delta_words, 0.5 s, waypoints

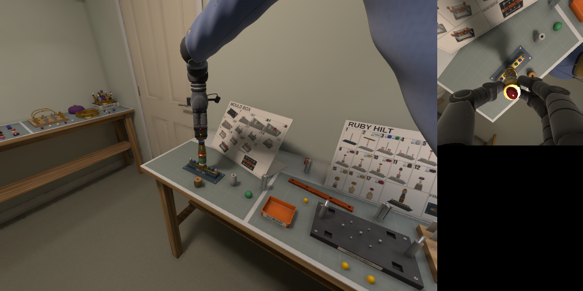R -76 302 684, 1 100 -1, 8 -1 -100, 25, tips 0 -23 176, 15 24 178, -15 25 178. Base. Head 2 28. Camera 1364, 0 47 88, 100 0 0

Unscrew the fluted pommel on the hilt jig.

R left 3 up 2 near 2 ccw 56 tipleft 1 close 15t500527488i500478492m500478493 B500500500
